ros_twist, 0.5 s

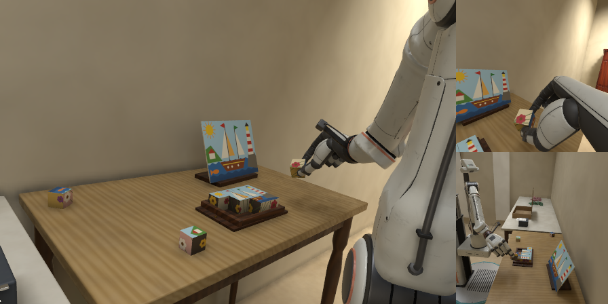R 444 -380 140, 66 -9 -75, 40 -80 45, 19, tips 22 39 176, 22 94 177, 9 64 88, -14 60 80, -31 59 73. Base. Camera -23 416 349, 69 -70 -21, -69 -71 11

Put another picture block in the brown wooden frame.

twist: {linear: {x: 0.003, y: 0.057, z: 0.011}, angular: {x: -0.47, y: 0.18, z: 0.42}}
gripper: {position: 0.004}
thumb: {thumb_x: 0.000, thumb_y: 0.000, thumb_z: 0.000}
index: {index_x: 0.000, index_y: 0.000, index_z: 0.000}
middle: {middle_x: 0.000, middle_y: 0.000, middle_z: 0.000}
ring: {ring_x: 0.000, ring_y: 0.000, ring_z: 0.000}
little: {little_x: 0.000, little_y: 0.000, little_z: 0.000}
cmd_vel: {linear: {x: 0.000, y: 0.000}, angular: {z: 0.000}}
